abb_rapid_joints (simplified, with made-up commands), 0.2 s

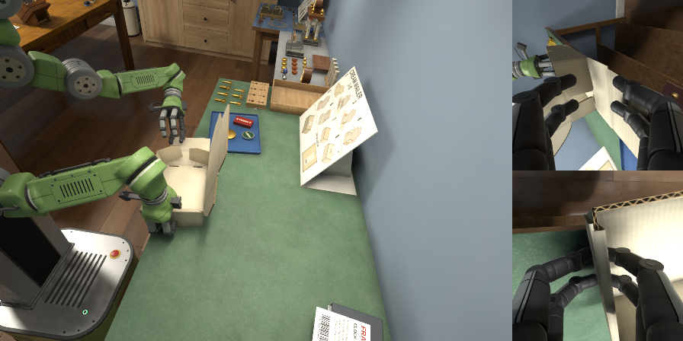R joints -15 -4 51 60 56 -126 -28, 510 -29 847, 4 21 -98, -2 98 21, 3, tips 18 -11 142, 18 8 142, -18 13 140, -18 -6 138. L joints 48 -12 60 37 122 -154 -59, 421 293 868, 25 -85 -46, 11 50 -86, 43, tips 18 25 146, 18 -34 147, -18 -33 146, -18 26 146. Torso joints 708. Base. Camera 716 -443 1495, 1 71 -70, 99 10 12
T_ROB_R: MoveAbsJ [-15.0,-4.2,51.0,59.9,56.5,-126.5,-28.0], v10, fine, tool0;
T_ROB_R: g_MoveTo 2.8;
T_ROB_R: Set_thumb [18.0,-11.0,141.8];
T_ROB_R: Set_index [18.4,7.7,142.1];
T_ROB_R: Set_middle [-18.4,13.1,140.1];
T_ROB_R: Set_ring [-18.4,-6.5,138.4];
T_ROB_L: MoveAbsJ [47.6,-11.6,60.2,36.7,121.9,-154.3,-58.8], v10, fine, tool0;
T_ROB_L: g_MoveTo 43.2;
T_ROB_L: Set_thumb [18.4,25.4,145.6];
T_ROB_L: Set_index [18.4,-33.8,146.8];
T_ROB_L: Set_middle [-18.4,-32.8,146.5];
T_ROB_L: Set_ring [-18.4,25.8,145.6];
Set_torso [707.6];
Set_base [0.0,0.0,0.0];

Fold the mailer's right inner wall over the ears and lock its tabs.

T_ROB_R: MoveAbsJ [-14.9,-1.9,48.5,57.1,55.7,-125.3,-28.6], v80, fine, tool0;
T_ROB_R: g_MoveTo 0.0;
T_ROB_R: Set_thumb [18.1,11.0,128.5];
T_ROB_R: Set_index [18.4,-23.7,119.7];
T_ROB_R: Set_middle [-18.4,-22.7,120.4];
T_ROB_R: Set_ring [-18.4,23.2,120.6];
T_ROB_L: MoveAbsJ [49.8,-2.5,43.8,36.3,114.6,-148.2,-70.6], v400, fine, tool0;
T_ROB_L: g_MoveTo 50.9;
T_ROB_L: Set_thumb [18.4,34.4,146.6];
T_ROB_L: Set_index [18.4,-33.0,146.8];
T_ROB_L: Set_middle [-18.4,-33.2,146.5];
T_ROB_L: Set_ring [-18.4,33.3,146.4];
Set_torso [705.3];
